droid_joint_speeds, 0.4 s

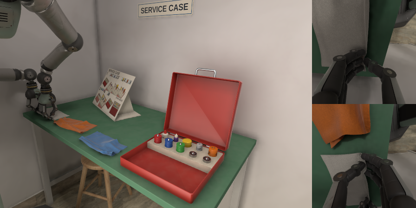R joints 57 -9 -113 66 -61 -22 0, 357 101 24, -2 0 -100, -97 26 2, 0, tips 0 -6 144, 23 2 145, 0 11 147, -23 4 145. L joints -8 2 11 94 -42 -85 16, 398 273 24, 1 0 -100, -97 26 -1, 0, tips 0 7 143, 23 -6 145, 0 -10 146, -23 -6 145. Torso joints 924. Base. Camera -409 -919 481, 88 36 -31, 39 -92 2

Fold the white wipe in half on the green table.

[-0.01, 0.00, 0.00, 0.02, 0.00, -0.01, 0.02, 1.00, 0.000, -0.023, 0.007, 0.000, 0.015, 0.003, 0.000, 0.011, 0.004, 0.000, 0.012, 0.004, -0.02, 0.00, 0.01, 0.01, -0.01, 0.00, -0.01, 0.94, 0.000, 0.023, 0.007, 0.000, -0.015, 0.002, 0.000, -0.016, 0.003, 0.000, -0.014, 0.003, 0.000, 0.000, 0.000, 0.000]
